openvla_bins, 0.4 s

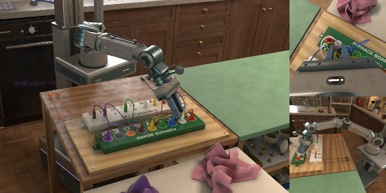R 125 54 1342, 45 87 18, -48 41 -77, 22. Base. Camera 770, 5 -87 -49

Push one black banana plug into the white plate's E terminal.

101 71 147 149 132 153 51 128 128 128
